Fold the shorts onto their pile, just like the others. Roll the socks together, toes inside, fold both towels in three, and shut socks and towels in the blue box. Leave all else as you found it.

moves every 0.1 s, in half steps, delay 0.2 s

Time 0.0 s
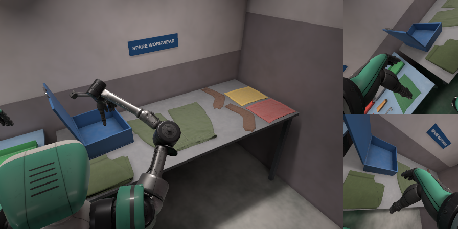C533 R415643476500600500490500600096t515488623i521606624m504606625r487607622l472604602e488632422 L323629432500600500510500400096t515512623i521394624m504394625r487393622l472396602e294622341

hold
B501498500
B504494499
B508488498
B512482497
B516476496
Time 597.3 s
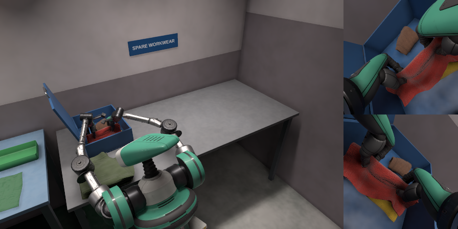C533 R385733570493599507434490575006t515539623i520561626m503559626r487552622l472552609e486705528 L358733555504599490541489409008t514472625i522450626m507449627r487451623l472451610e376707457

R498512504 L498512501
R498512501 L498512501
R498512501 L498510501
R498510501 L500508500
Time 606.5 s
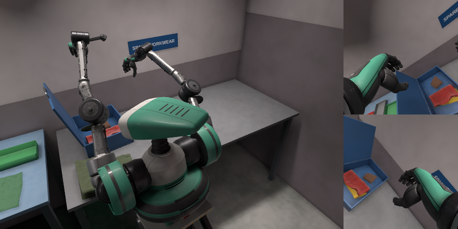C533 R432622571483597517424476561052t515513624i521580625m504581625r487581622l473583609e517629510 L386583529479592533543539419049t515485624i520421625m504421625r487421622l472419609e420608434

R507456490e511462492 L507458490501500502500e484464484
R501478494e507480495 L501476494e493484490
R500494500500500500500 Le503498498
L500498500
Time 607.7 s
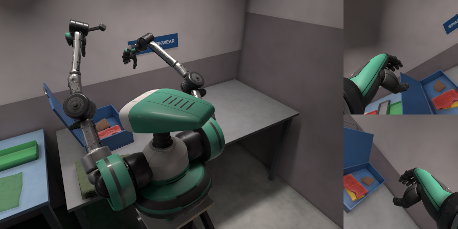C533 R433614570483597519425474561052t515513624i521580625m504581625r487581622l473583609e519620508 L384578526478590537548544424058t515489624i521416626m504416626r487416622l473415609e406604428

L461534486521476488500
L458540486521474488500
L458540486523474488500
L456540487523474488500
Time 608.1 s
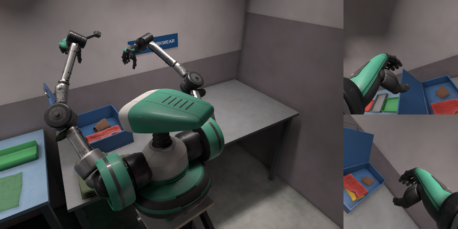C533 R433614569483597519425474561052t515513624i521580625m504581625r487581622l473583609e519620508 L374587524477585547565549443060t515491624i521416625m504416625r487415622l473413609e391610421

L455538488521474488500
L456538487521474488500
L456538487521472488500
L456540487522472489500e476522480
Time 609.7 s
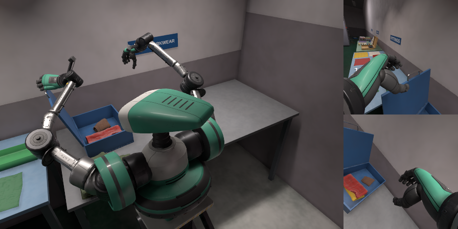C533 R433614569483597519425474561052t515513624i521580625m504581625r487581622l473583609e519620508 L339618515456559568590531532060t515491624i521416625m504416625r487415622l473413609e374630412

L464532491517478490500
L473524493514482492500
L481520494511486495500
R502498499 L488510497506492498500
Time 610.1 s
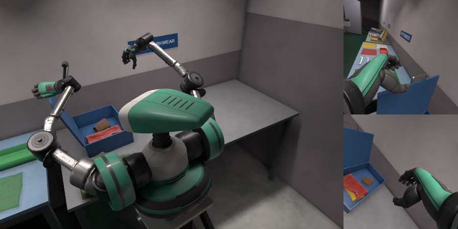C533 R433614570483597519425475561052t515513624i521580625m504581625r487581622l473583609e519620508 L331625514449553568585520549060t515491624i521416625m504416625r487415622l473413609e374634414

hold
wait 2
L500498497
L494498492502498499500 B500499498
L488498484 B500498495
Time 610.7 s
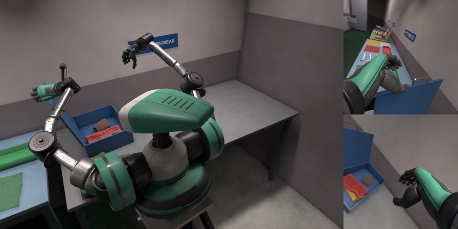C533 R433614569483597519425475561052t515513624i521580625m504581625r487581622l473583609e519620508 L329626513447552567583518552060t515491624i521416625m504416625r487415622l473413609e374635414

L482500478500496500500 B500496492
L479498474 B499495490
L471498467500494500500 B499494487
L467498457500494500500e485500469 B499493485
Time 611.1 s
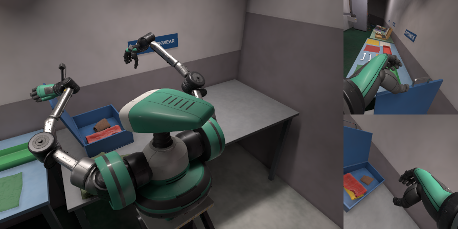C533 R437614571483597519426475562052t515513624i521580625m504581625r487581622l473583609e522620508 L329626513447552567583517552060t515491624i521416625m504416625r487415622l473413609e374636414

L462498451500492500500e484500464 B500491483
L456498448500492500500e487500460 B499490481
L453500445500492500500 B499490479
L450500440500492500500 B499490478
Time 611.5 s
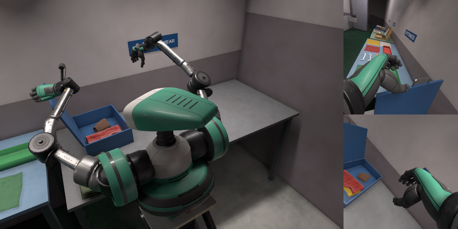C533 R450614576484597520429475566052t515513624i521580625m504581625r487581622l473583609e530620508 L329626513447552567583517553060t515491624i521416625m504416625r487415622l473413609e374636414

L448496434500490500500 B499489477
L444500432499490498500 B499488476
L444500432500490500500 B498488475
L444498432500490500500e487504450 B499488475
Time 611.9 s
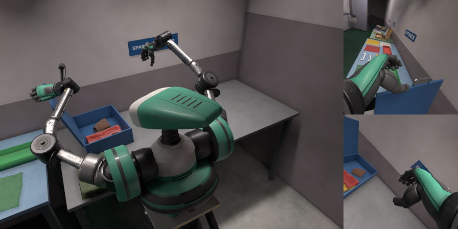C533 R465614580485597521434474570052t515513624i521580625m504581625r487581622l473583609e541620507 L329626512447552567584517552060t515491624i521416625m504416625r487415622l473413609e375638415

L443500430498488501500e487504450 B499488474
L444498429500488500500e488506452 B499488475
L445502434500490500500e489508454 B498488476
L446498435500492500500 B499489477
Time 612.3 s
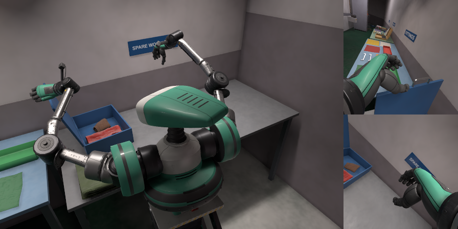C533 R483614583487597522439475575052t515513624i521580625m504581625r487581622l473583609e553620506 L329626512447552567583517553060t515491624i521416625m504416625r487415622l473413609e377639415

L450498437500492500500 B499489478
L452498443500490500500 B499490479
L456500448500492500500 B499491481
L461498452500492500500 B499492482
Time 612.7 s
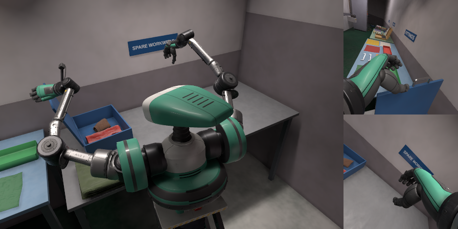C533 R497614585488597523444474579052t515513624i521580625m504581625r487581622l473583609e563620503 L329626512447552567583517553060t515491624i521416625m504416625r487415622l473413609e380641416

L465500458500494500500 B499492485
L470500465500494500500 B499493487
L477498472500496500500 B500495490
L482500478500496500500 B500497492
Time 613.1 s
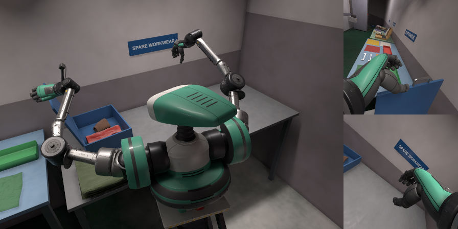C533 R507614586489597523447474581052t515513624i521580625m504581625r487581622l473583609e570620502 L329626512447552567583517553060t515491624i521416625m504416625r487415622l473413609e382643417

L486502488 B500498495
hold
L496498498 B500499498
L495498493 B500499497
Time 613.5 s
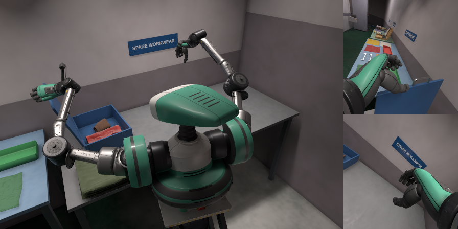C533 R510614586490597524448475582052t515513624i521580625m504581625r487581622l473583609e572620501 L329626513447552567583517553060t515491624i521416625m504416625r487415622l473413609e383643417

L492498486500498500500 B501498495
L487498475 B502497493
L480498468500496500500 B502496490
L476500463500494500500 B502495487
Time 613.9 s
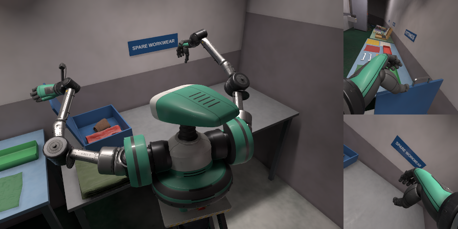C533 R513614587490597524449474582052t515513624i521580625m504581625r487581622l473583609e574620500 L329626513447552567583517552060t515491624i521416625m504416625r487415622l473413609e383644417

L473500455500494500500 B503494485
L470498448500494500500 B503494484
L464498442500492500500 B504493482
L460500437500492500500 B504493480
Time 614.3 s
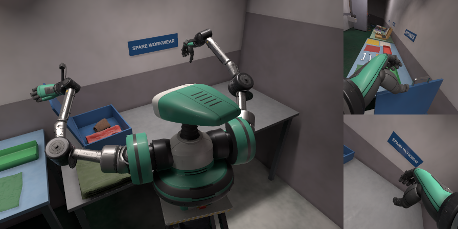C533 R522614588491597524452474584052t515513624i521580625m504581625r487581622l473583609e579620500 L329626513447552567584517552060t515491624i521416625m504416625r487415622l473413609e384645418

L457500433500492500500 B504492478
L458500431500490500500 B504491477
L454498425500490500500 B504490476
L454498422500490500500 B505490476
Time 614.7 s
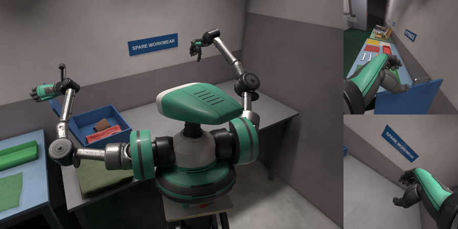C533 R535614589492597525458475587052t515513624i521580625m504581625r487581622l473583609e587620498 L329626513447552567584517552060t515491624i521416625m504416625r487415622l473413609e387647420

L451500422500490500500 B505491475
L450500423500490500500 B505491475
L449500421500490500500 B504490475
L450500420500488500500 B504490475
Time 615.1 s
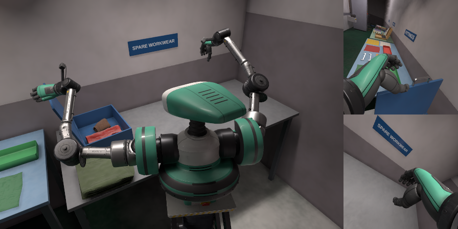C533 R553614590494597525465475590052t515513624i521580625m504581625r487581622l473583609e596620495 L329626513448552568584517552060t515491624i521416625m504416625r487415622l473413609e391649422

L453498420500488500500e501512460 B505490475
L455498424500490500500e500518466 B505491475
L453500428500492500500 B505491476
L457502433498492501500 B504492478
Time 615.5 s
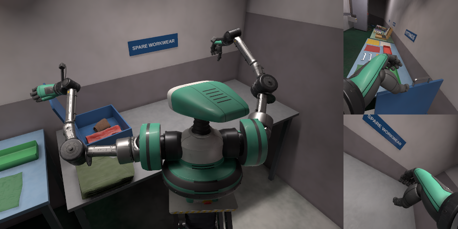C533 R567614589496597526470474592052t515513624i521580625m504581625r487581622l473583609e605620491 L329626513447552568583517552060t515491624i521416625m504416625r487415622l473413609e395652424

L458500434500490500500 B504492479
L461498439500492500500 B503492481
L465498444500492500500 B503493482
L470498450500494500500 B503494484
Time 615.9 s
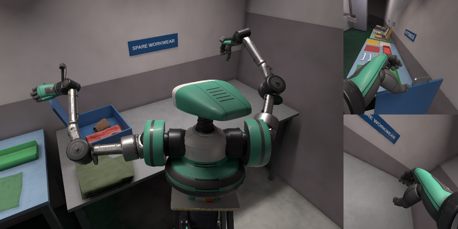C533 R582614588498597526476474594052t515513624i521580625m504581625r487581622l473583609e613620488 L329626513448552568584517552060t515491624i521416625m504416625r487415622l473413609e399654427

L473500458500494500500 B503495486
L476502466500494500500 B502496489
L481500474 B502497491
L487498478500498500500 B502497493
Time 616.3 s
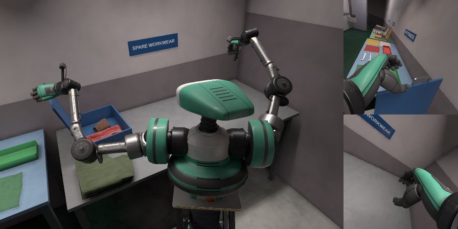C533 R589614587498597526480475595052t515513624i521580625m504581625r487581622l473583609e618620485 L329626513447552567584517552060t515491624i521416625m504416625r487415622l473413609e402656429

L491500484500498500500 B501498495
hold
hold
hold
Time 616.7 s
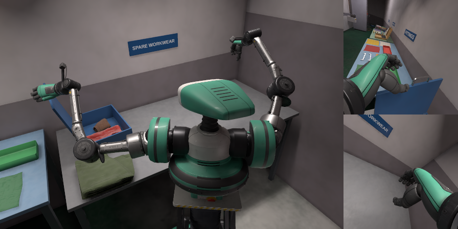C533 R593614586499597526481475595052t515513624i521580625m504581625r487581622l473583609e619620484 L330626514447552567584517552060t515491624i521416625m504416625r487415622l473413609e404656430

hold
hold
hold
hold
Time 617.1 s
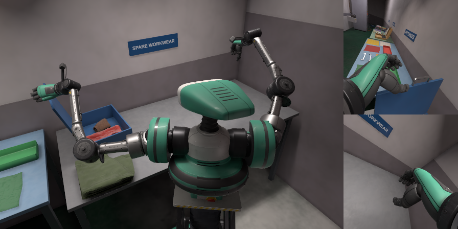C533 R592614586499597526481474595052t515513624i521580625m504581625r487581622l473583609e619620484 L329626513447552567584517552060t515491624i521416625m504416625r487415622l473413609e403656430

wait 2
Li500499500
Lt500505501i499494501m500511496r500505499l500501500
Lt500512501i497488501m501529482r501523491l502516500
Lt500517499i495486500m501536464r502542468l505538489
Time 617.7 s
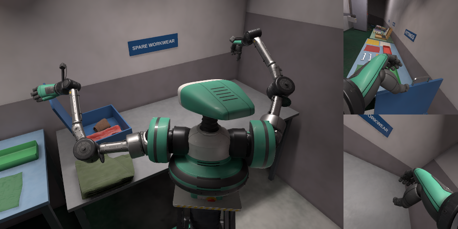C533 R592614586499597526481474595052t515513624i521580625m504581625r487581622l473583609e619620484 L329626513447552567584517552061t515492625i521413625m504419624r487416622l473413609e403656430

Lt500516498i496486498m501525460r502536453l506545464
Lm501511473r502518461l503527455
Lm501503490r501504480l501508466
Lm501502493l500500487
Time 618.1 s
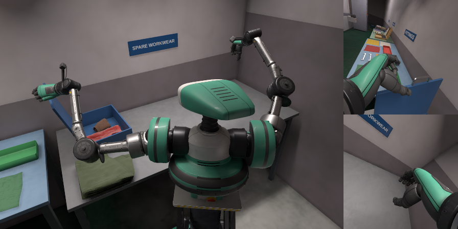C533 R592614586499597526481474595052t515513624i521580625m504581625r487581622l473583609e619620484 L329626513447552567584517552071t515511623i516397625m505455581r490460576l479462576e404656430

Lr500500495l501500495
Lm500500496r500499496l501500497
Lr500500498
Lr500500499
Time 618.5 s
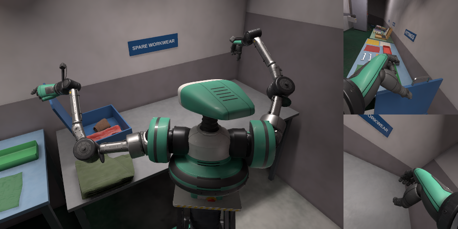C533 R592614586499597526481474595052t515513624i521580625m504581625r487581622l473583609e619620484 L329626513447552567584517552071t515512623i516396624m506457575r490460568l479461561e404656430

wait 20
Lt502488502i506496499m500504501r500503502l501501503
Lt503484502i506503501m500500506r499499507l500499506
Lt503484501m499498508r499499507l499499506
Lt502485500m499497508r499498507l499499506
Li501497499m499496508r499497507l499498506
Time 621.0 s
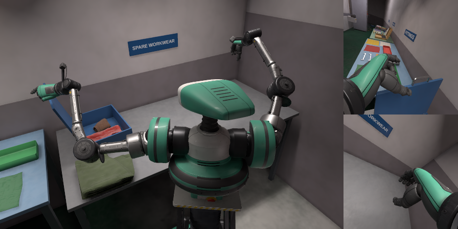C533 R592614586499597526481474595052t515513624i521580625m504581625r487581622l473583609e619620484 L329626513447552567584517552056t517499625i521399626m506458578r490461571l479461564e404656430

Lm500496508r499497507l499498506
Lm500495508r499497507l499497506
Lm500495507r500496507l499497506
Lm500494507r500495507l499496506
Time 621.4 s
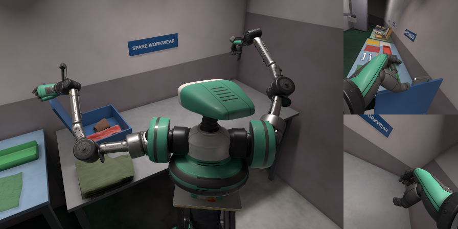C533 R592614586499597526481474595052t515513624i521580625m504581625r487581622l473583609e619620484 L329626513447552567584517552045t519487625i522402627m505453589r488458580l477459572e404656430

Lm500494507r500495507l500496506
Lm500493507r500494507l500495506
Lm500492507r500494507l500495506
Lm500492506r500493507l499494505
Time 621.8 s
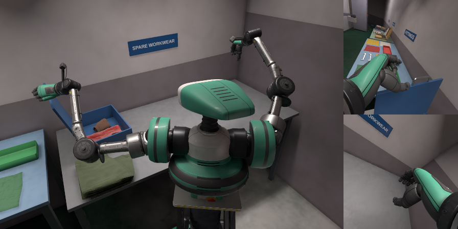C533 R592614586499597526481474595052t515513624i521580625m504581625r487581622l473583609e619620484 L329626513447552567584517552049t519487625i522402627m505444599r488451590l477454581e404656430

Lm500491506r500493506l500494505
Lm500491505r500492506l500493505
Lm500490505r500492505l500493504
Lm499490504r500491505l500493504
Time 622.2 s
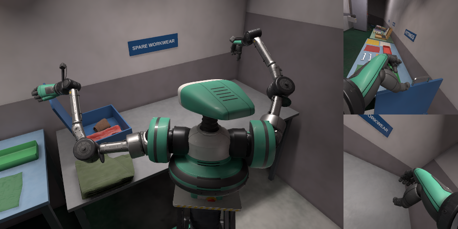C533 R592614586499597526481474595052t515513624i521580625m504581625r487581622l473583609e619620484 L329626513447552567584517552054t519487625i522402627m505435607r488443598l476447587e404656430

Lm499490504r500491505l500492504
L500500500m500489503r500490504l499492503
L498502501m500489503r500490504l499493503
L496504505m500489502r499490503l499495503
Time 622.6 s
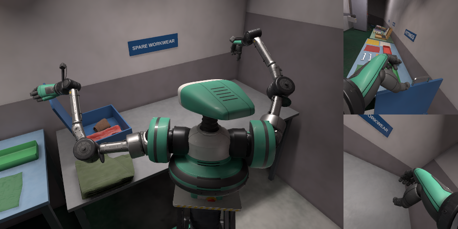C533 R592614586499597526481474595052t515513624i521580625m504581625r487581622l473583609e619620484 L329626513447552567584517552060t519487625i522402627m504422612r488432605l476437593e404656430

L496504508m500491502r499491503l500496502
L494506509m500494502r500493502l500497502
L494508509502500499500m500496502r500495502l500497502
L494508509m500496502r500497502l500497502
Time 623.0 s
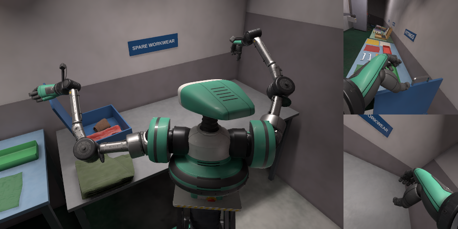C533 R592614586499597526481474595052t515513624i521580625m504581625r487581622l473583609e619620484 L329627515447552567584517552067t519487625i522402627m504409616r488419609l475431596e403656431

L494508509m500496502r500497502l500497502
L493508510m500496502r500497502l500497502
L493508510m500496502r500497502l500497502
L494506512503500500500m500496502r500497502l500497502
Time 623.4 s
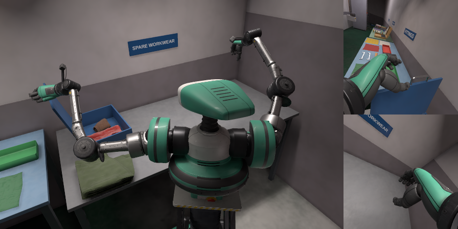C533 R592614586499597526481474595052t515513624i521580625m504581625r487581622l473583609e619620484 L327629517448552568584516552070t519487625i522402626m504403619r488414612l475426599e403655432

L495506511i500497499m500496502r500497502l500497502
L494508509m500496501r500497502l500497501
L493508510m500496501r500496502l500497501
L493508510m500496501r500496502l500496501
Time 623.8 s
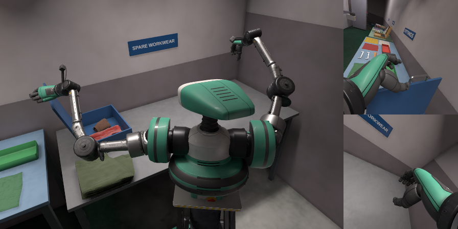C533 R592614586499597526481474595052t515513624i521580625m504581625r487581622l473583609e619620484 L326630519448551568584516552073t519487625i522402626m504397621r488410615l475422601e403655433

L493508510502500499500m500496501r500496501
L494508509m500496501r500496501l500497501
L494508509m500496501r500496501l500497501
L495508511m500496501r500496501l499497501
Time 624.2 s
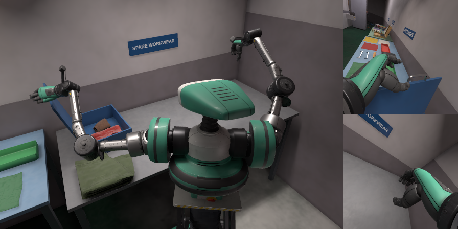C533 R592614586499597526481474595052t515513624i521580625m504581625r487581622l473583609e619620484 L324632521448551569584515553075t519487625i522402626m504392622r488405617l475418603e403655434

L493508510m500496500r500496501l499497501
L493508510503500500500m500495500r500496501l499497501
L493508510m500495500r500496501l500496500
L493508510m500496500r500496500l500496500
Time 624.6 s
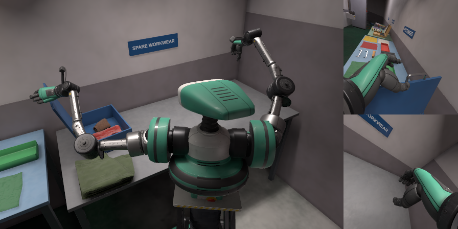C533 R592614586499597526481474595052t515513624i521580625m504581625r487581622l473583609e619620484 L323634523448550569584515553078t519487625i522402627m504386623r487399618l474413604e403654436

L493506510m500496500r499495500l500496500
L494506509r499495500l500497500
L497506510l499497500
L496506508502500499500r500496500l499497500
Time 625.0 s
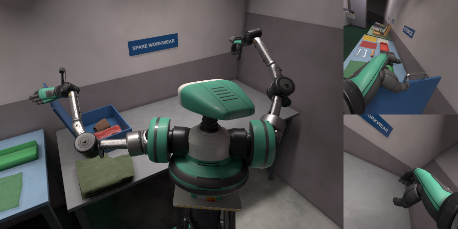C533 R592614586499597526481474595052t515513624i521580625m504581625r487581622l473583609e619620484 L321635525448550569584514553081t519487625i522402626m504380623r487392619l473408604e403654437

L495506506r500496500l499497500
Lr500496500l500497500
Lr500496499l500497500
Lr500495499l500496499
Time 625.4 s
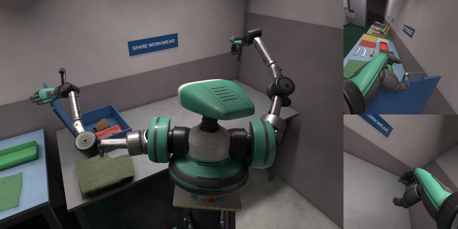C533 R592614586499597526481475595052t515513624i521580625m504581625r487581622l473583609e619620484 L321637527448550570584514553081t519487625i522401626m504380623r486387619l472404604e403653438

Ll499496499
Ll499496499
L500500500l499496499
L500500503l499496498
L498502504l499496498
L495504506l499496498
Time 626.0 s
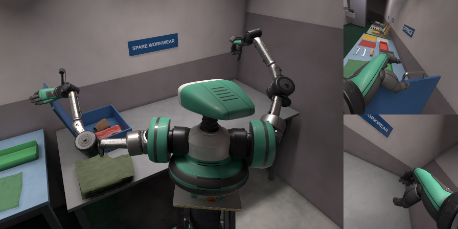C533 R592614586499597526481474595052t515513624i521580625m504581625r487581622l473583609e619620484 L320637527448550570584514553081t519487625i522401626m504380623r486382618l471397602e403653438

L493506507
L494506509l499498499
L494504509l499497498
L494504509
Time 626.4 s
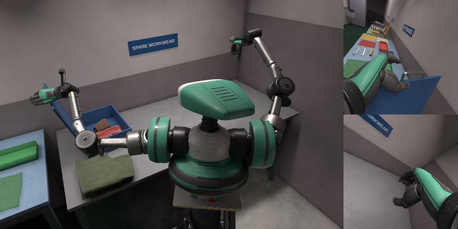C533 R592614586499597526481474595052t515513624i521580625m504581625r487581622l473583609e619620484 L319638529448550570584514553082t519487625i522401626m504380623r486382618l470392600e403653440

L495504506
L496506508
L493506507
L494506509
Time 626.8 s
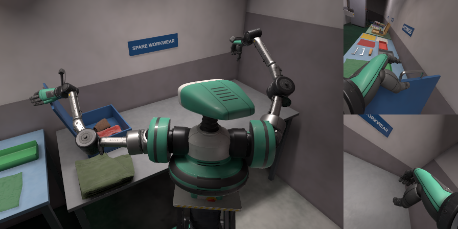C533 R592614586499597526481474595052t515513624i521580625m504581625r487581622l473583609e619620484 L318639530448550570584514553082t519487625i522401626m504380623r486382618l469390598e403653441

L494504509
L494504509
L495504506
L496504505
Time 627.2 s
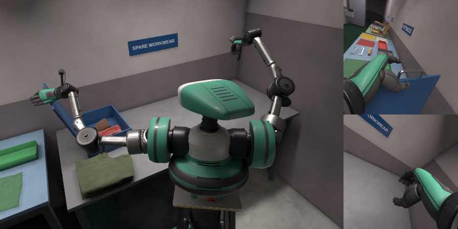C533 R592614586499597526481474595052t515513624i521580625m504581625r487581622l473583609e619620484 L317640532448550570584514553082t519487625i522401626m504380623r486382618l469390598e403652443

L497502502
L498500501
hold
Li500499500
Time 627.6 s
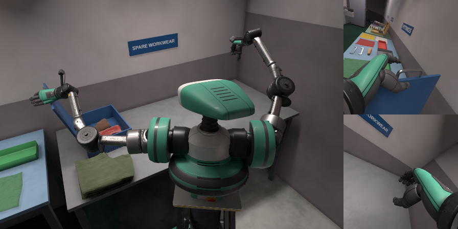C533 R592614586499597526481474595052t515513624i521580625m504581625r487581622l473583609e619620484 L316641533448550570584514553082t519487625i522400626m504380623r486382618l469390598e403652444

hold
Lt502483500i500494498
Lt501487501i500506501
Lt501486501i501514503
Lt501486500i502514503
Lt501488499i501514502
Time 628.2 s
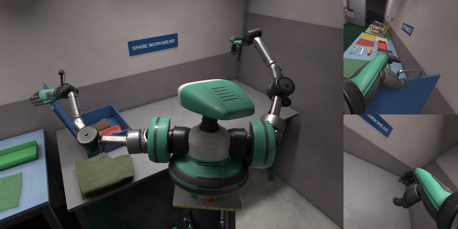C533 R592614586499597526481475595052t515513624i521580625m504581625r487581622l473583609e619620484 L316641533448550570584514553066t520473626i522405627m504380623r486382618l469390598e403652444

Li500514501
Lt501489497i499514500
Lt500495498i499514499
L500500500t500499500i499514498
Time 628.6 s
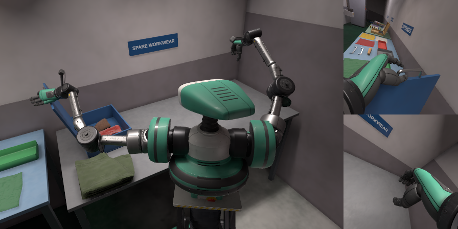C533 R592614586499597526481475595052t515513624i521580625m504581625r487581622l473583609e619620484 L316641533448550570584514553044t521461625i523424629m504380623r486382618l469390598e403652444

Lt500503501i499513498
Li499512498
Li499509498
hold
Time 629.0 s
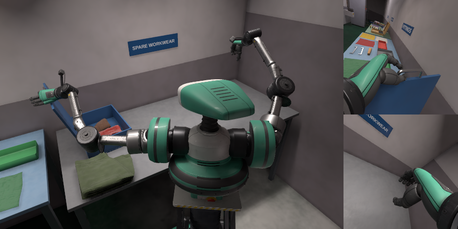C533 R592614586499597526481475595052t515513624i521580625m504581625r487581622l473583609e619620484 L316641533448550570584514553036t521461625i522440627m504380623r486382618l469390598e403652444

hold
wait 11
L504498502498502501500
L511496505498502504500
L517494510
